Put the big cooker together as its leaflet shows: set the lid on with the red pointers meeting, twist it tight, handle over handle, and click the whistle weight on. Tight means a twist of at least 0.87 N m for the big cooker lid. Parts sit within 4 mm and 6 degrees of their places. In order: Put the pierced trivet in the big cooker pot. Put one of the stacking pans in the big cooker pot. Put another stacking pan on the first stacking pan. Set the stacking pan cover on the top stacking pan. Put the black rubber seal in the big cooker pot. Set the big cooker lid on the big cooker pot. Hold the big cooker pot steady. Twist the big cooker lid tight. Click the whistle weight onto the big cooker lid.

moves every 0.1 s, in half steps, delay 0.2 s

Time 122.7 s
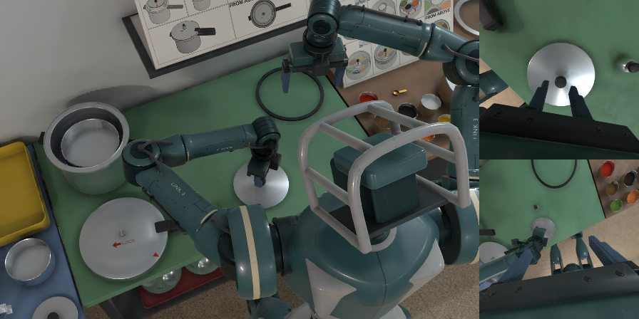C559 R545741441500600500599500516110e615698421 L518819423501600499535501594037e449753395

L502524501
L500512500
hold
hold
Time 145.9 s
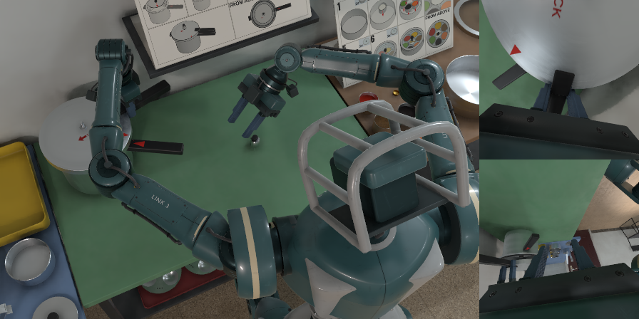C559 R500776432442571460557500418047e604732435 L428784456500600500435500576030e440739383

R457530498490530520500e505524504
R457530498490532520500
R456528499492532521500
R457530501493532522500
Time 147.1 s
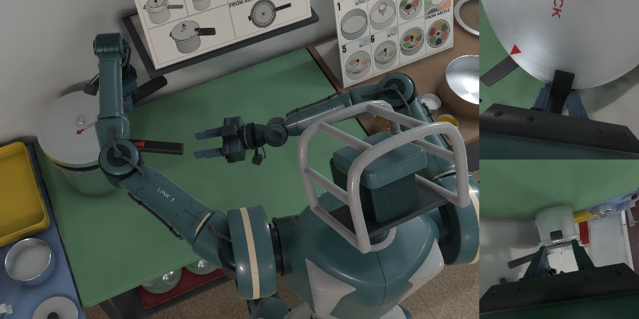C559 R474794432405532504496499400047e593740433 L426785459499600500435499576030e442739386

hold
hold
hold
hold
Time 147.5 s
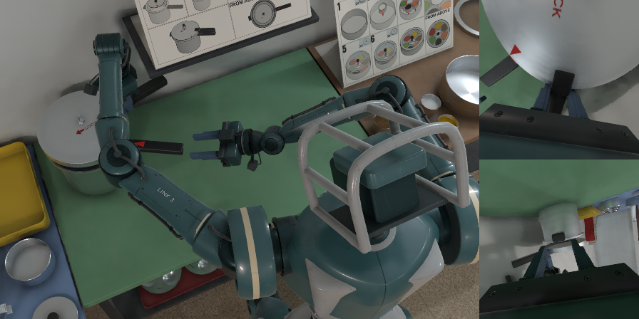C559 R473795433405529509491500400047e589740432 L426785459499600500435499576030e442739386

R488506499500498500497 L498512499497498500500
R477514501500498500495 L497526498498496499500
R472518501 L498532499500496500500
R470514503 L498528499500498500500
R472510501 L501520498
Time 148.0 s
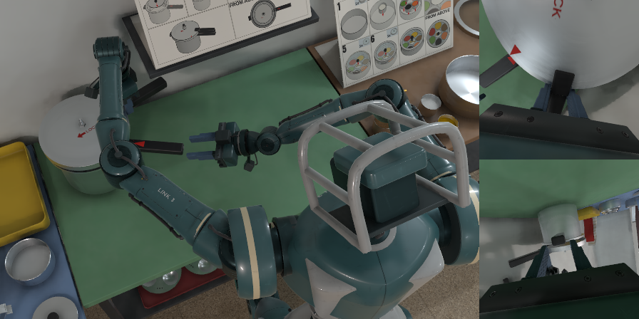C559 R469798433405529508492500400042e586745431 L426790459500600500433500574030e442741386

R472508501 L501514498
R474508501 L500508500
R479506502499502502497
R489504502
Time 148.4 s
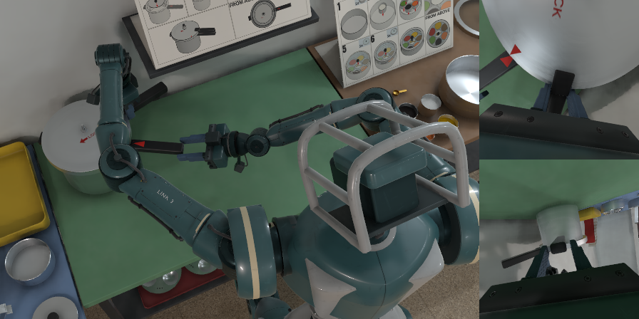C559 R462800434405529508492500400042e582750429 L425794459500600500433500574030e441743385

R496502502500500500500
hold
R500498500500500500461 L501500498501500498510
L501500498501500498503
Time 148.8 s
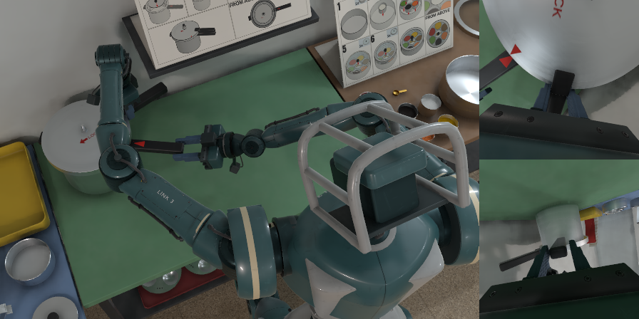C559 R461800434405529508492500400039e580751428 L425794459500600500433500574030e441743386

hold
hold
hold
L500500500500500500467
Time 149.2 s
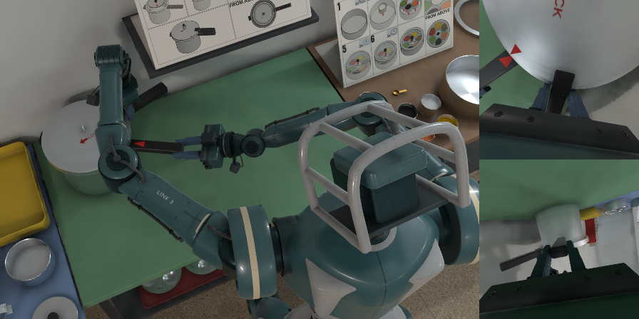C559 R461800434405529508491500400030e580751428 L426794458501600501433500574033e441743385

hold
hold
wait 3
L505500494500506500500
L510500487498516499500
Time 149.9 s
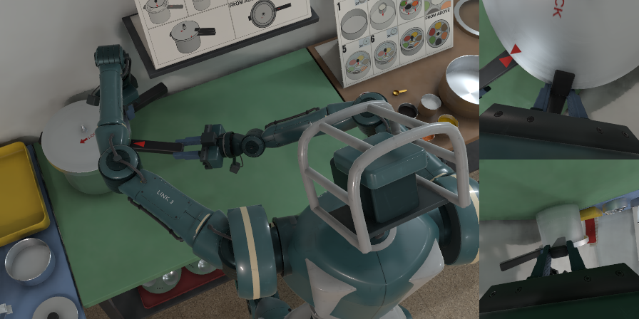C559 R461800434405529508491500400030e580751428 L426794458501600501433500574030e441743385

L517500478498526499500
L521502468498534499500
L520502463498538499500
L519502462498538499500
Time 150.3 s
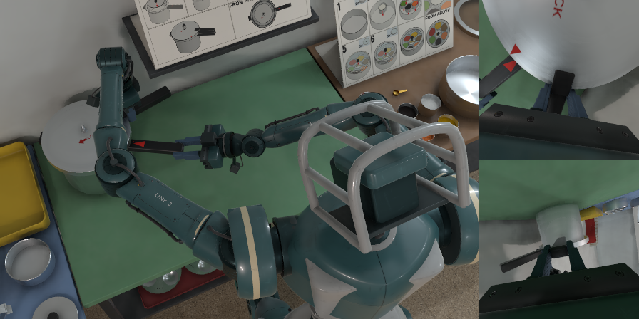C559 R461800434405529508491500400030e580751428 L428794455501600501444500583030e438744380

L516502462498536499500
L511502461498536499500
L510502460497536498500e485498464
L508502459497536498500e486496465
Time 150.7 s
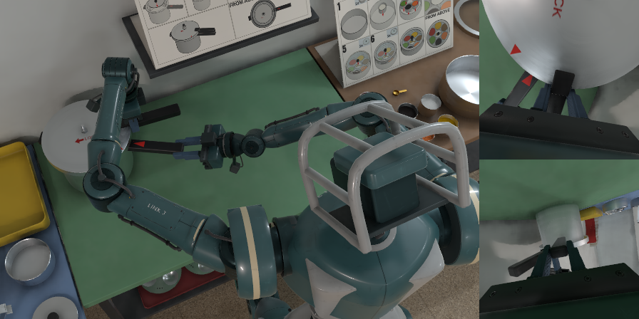C559 R461800434405529508491500400030e580751428 L432794448500600501466499594030e434744373

L505502464497532498500e490494470
L503502470497524498500e492498477
L501502478497518498500e495502484
L500502483497514498500
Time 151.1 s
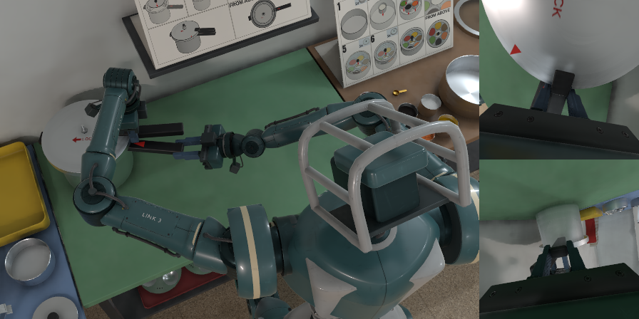C559 R461800434405529509491500400030e580751428 L433794440500600501491499600030e431743365

L501502486497510498500
L501502488497508498500
L500502490497506498500
L500502490497506498500
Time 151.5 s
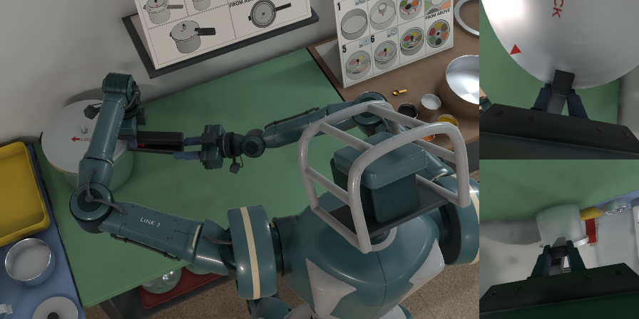C559 R461800434405529509491500400030e580751428 L433794437500600501502499600030e430744362

L502502491497506498500
L500502493
hold
hold
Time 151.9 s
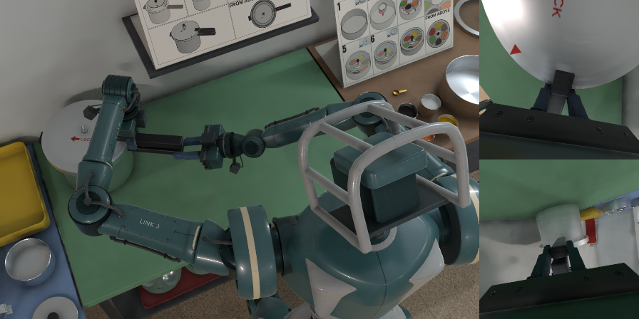C559 R461800434405529509491500400030e580751428 L433794436500600501506499600030e430744361

L501502496497502498500
hold
hold
L500502493497504498500
hold
hold
R500500500500500500500 L500500500500500500500
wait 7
R500500500500500500516 L500500500500500500514
hold
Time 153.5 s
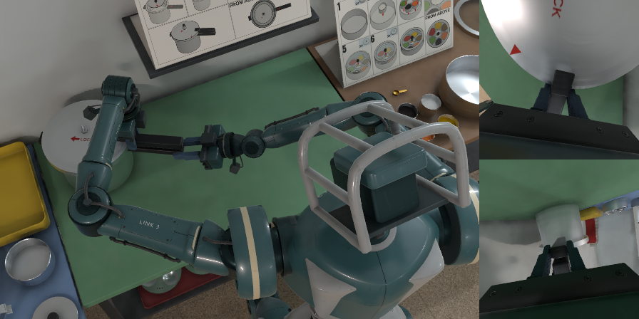C559 R461800434405529509491500400030e580750428 L433794435500600501507499600030e429744360

hold
hold
hold
hold
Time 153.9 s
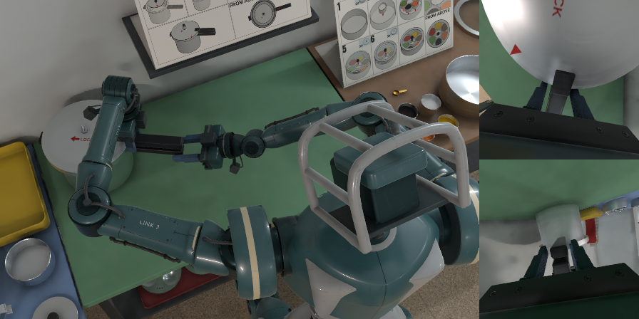C559 R461800434405529509491500400046e580751428 L433794435500600501507499600044e429744360

R516496499500498500500 L500484497497502498500
R534490498 L499468494
R553482499 L501450498498502499500
R564480498 L504444498
R581478505 L518450489
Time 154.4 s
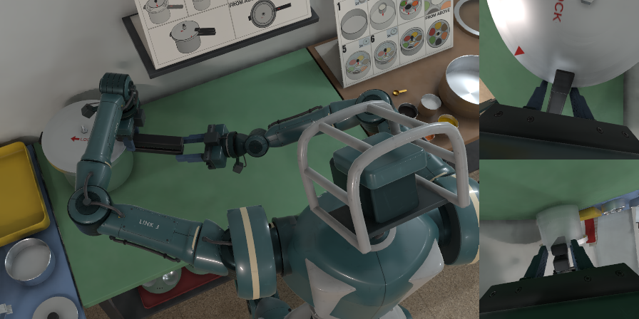C559 R466799433405529508492500400046e585747430 L433789435501600500508500600044e430742361

R595476513e584462525 L535462476
R603474522 L562472466
R605476526 L586480464
R606476531 L600492480
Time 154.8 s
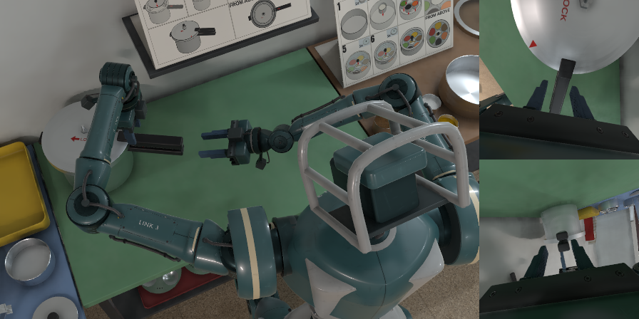C559 R481795434405529508491500400046e597740434 L437780432502600500508500600044e429741360

R606476531 L606504499500502500500
R608476533 L605518520e516488552
R608476533 L601526532
R608476533 L596534539
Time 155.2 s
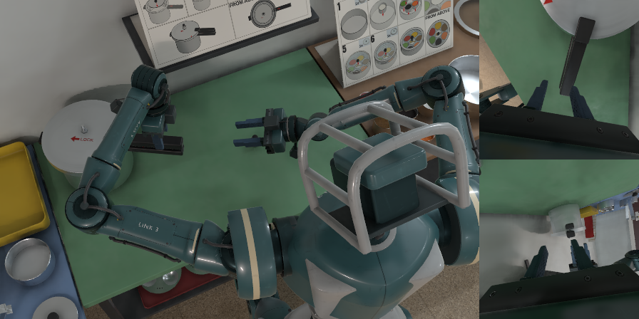C559 R506789441405529508491500400046e629739436 L460779428501600500509500600044e431740364

R606476531 L593542539500502500500
R607478534 L589548538
R608478533 L586554539
R609480534 L582560541500500500500
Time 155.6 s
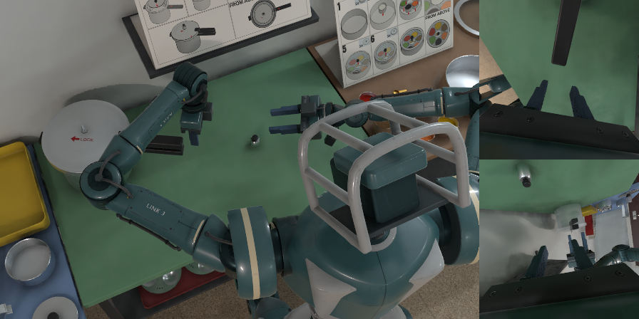C559 R529783447405529508491500400046e655751427 L480786437501600499510501600044e437740379

R606478531 L578562543
R600480530 L575564540500502500500
R593480526 L575566540
R570486520 L569564538e557520555
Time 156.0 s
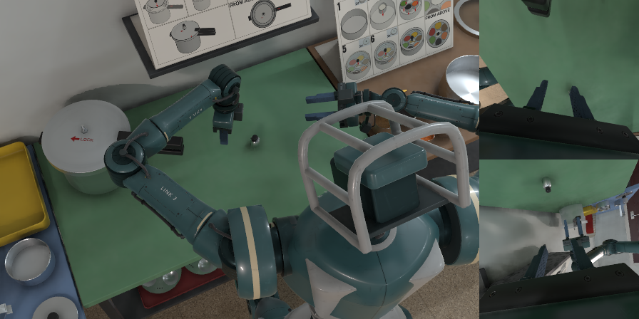C559 R552779454405529508491500400046e672759413 L497799445501600498510502600044e448745393

R545492513e519496477 L562558534e553522547
R520496507 L545542526e539522529
L531530515e529512521
R500502500 L514516508e514504511
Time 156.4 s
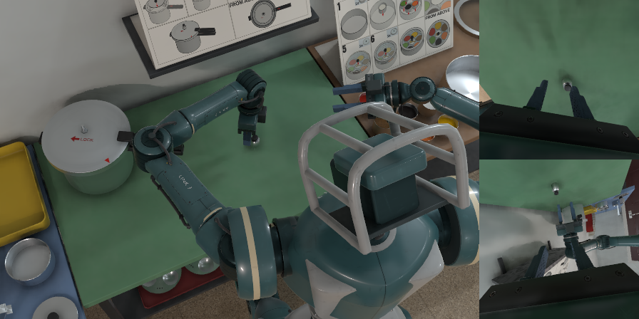C559 R566776458405529508492500400046e677758408 L512812453501600498510502599044e459750403

Le505502504
hold
hold
hold
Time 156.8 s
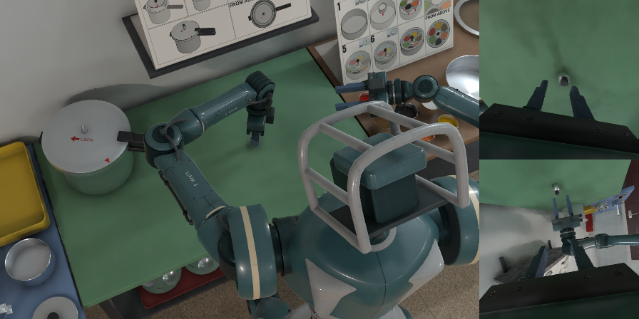C559 R566776458405529508492500400046e677759408 L515815455501600498510502599044e461751404

hold
L500516507502500501496
L500532513502500501493
L500546513502500501500
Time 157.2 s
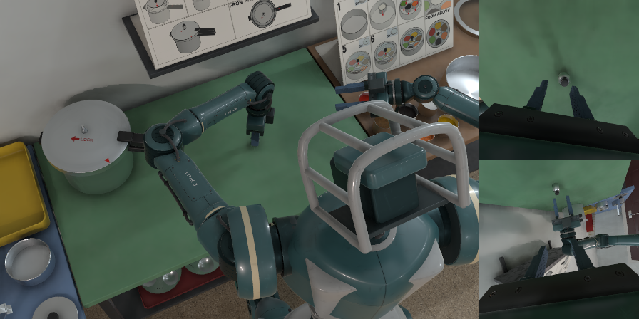C559 R566776458405529508492500400046e677759408 L514815455501600499510501599044e461751404

L500548510
L500544507
L500534503
L500520500
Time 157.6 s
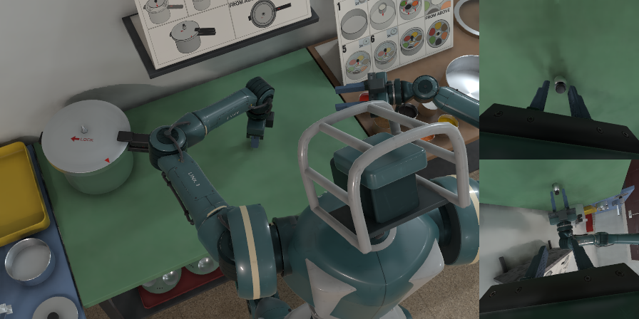C559 R566776458405529508492500400046e677759408 L514824457500600499510501599037e463755405

L500506500
hold
L500500500500498500463
hold
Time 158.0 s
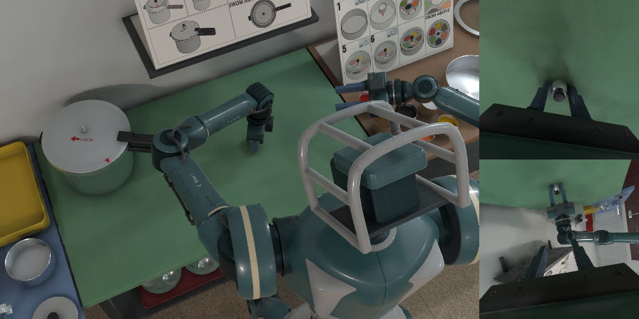C559 R566776458405529508492500400046e677759408 L514828457500600499510501599037e464757406

hold
hold
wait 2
L498484499
L495466496
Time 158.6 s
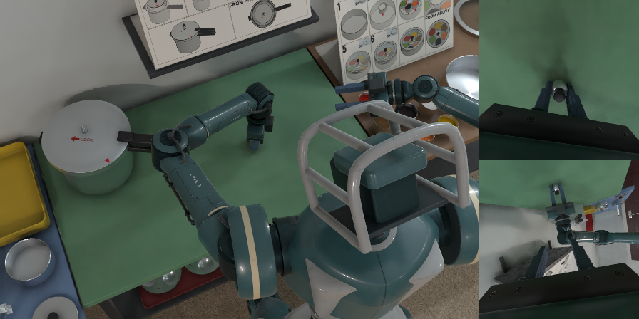C559 R566776458405529508492500400046e677759408 L514828457500600499509501600027e464757406

L480448490
L461440479
L445432469
L436428465
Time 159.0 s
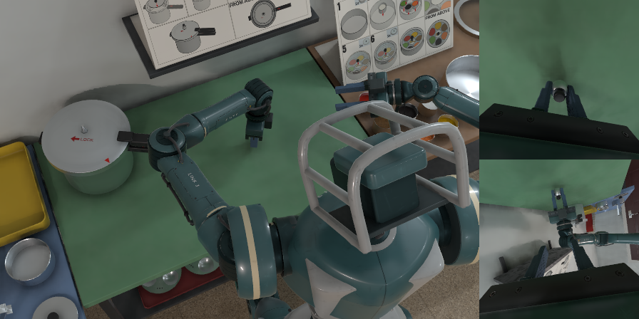C559 R566776458405529508492500400046e677759408 L513822456500600500509500600027e461754404

L433426463
L431426462
L431428459
L429430458
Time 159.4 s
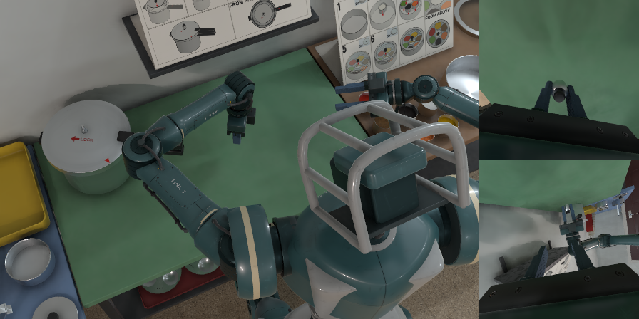C559 R566776458405529508492500400046e677759408 L500807449500600500510500600027e449747395

L428432459
L425434457
L422440457
L417446458
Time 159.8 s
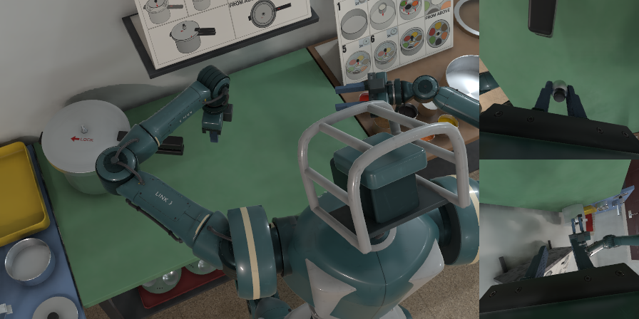C559 R566776458405529508492500400046e677759408 L485792441500600500510500600027e439742382

L410456463
L404464471
L400474480e484496448
L396482490500500500500e488496456
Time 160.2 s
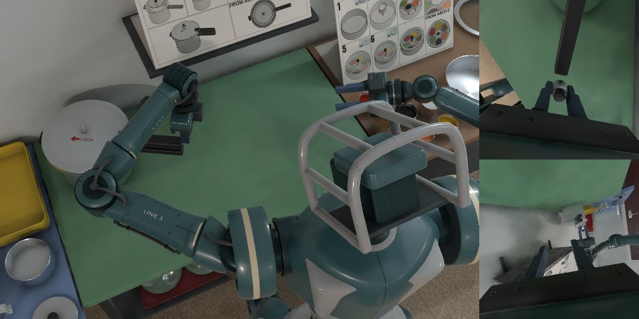C559 R566776458405529508492500400046e677759408 L467780432500600500510500600027e432740367

L394488496
L393490503
L394488511
L395486517
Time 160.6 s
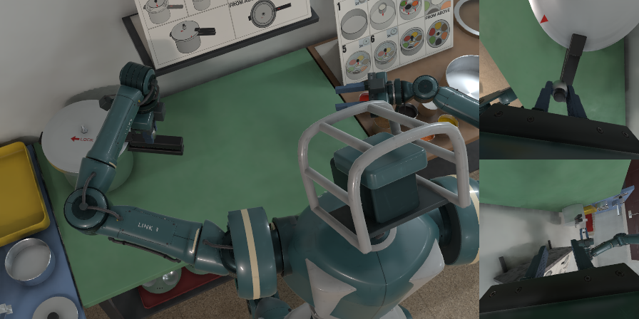C559 R566776458405529508492500400046e677758408 L445776429500600500510500599027e429739358

L397484521
L399482525
L405480527
L415480527
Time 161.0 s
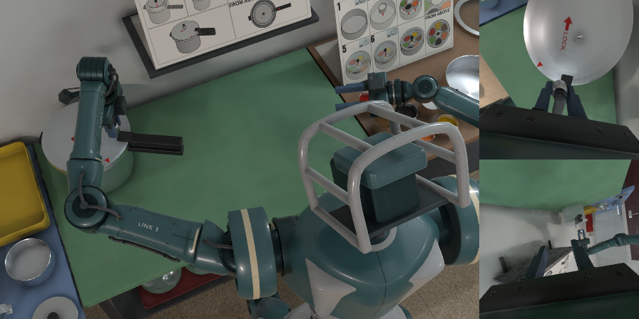C559 R566776458405529508492500400046e677758408 L422773432501600500510500599027e430739360

L436482522
L460486517
L480492510
hold
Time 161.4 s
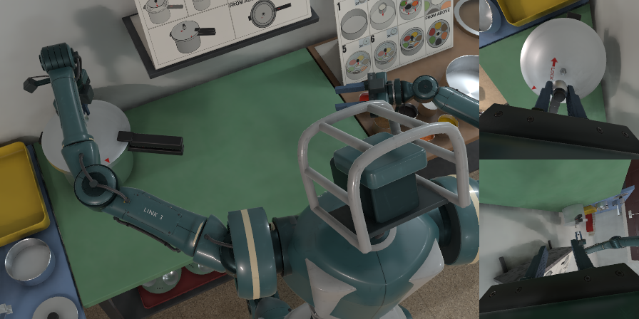C559 R566776458405529508492500400046e677758408 L403770437500600500510499599027e435735372

hold
hold
hold
hold
